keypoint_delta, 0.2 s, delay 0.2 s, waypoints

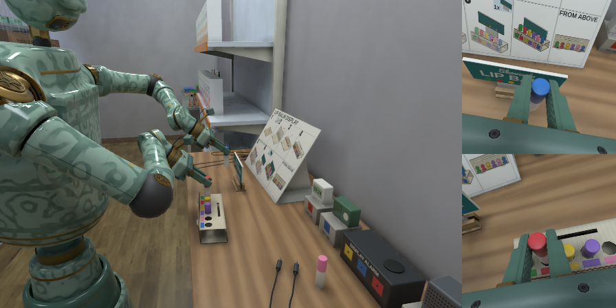R -78 382 817, 77 63 8, 10 0 -99, 19. L -20 339 1000, 79 60 9, 11 0 -99, 19. Base. Camera 506, 0 33 94, 100 1 0

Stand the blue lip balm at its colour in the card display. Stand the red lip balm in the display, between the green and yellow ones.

R500550498501498498501499507 L500500500499499505500499496 B500499500
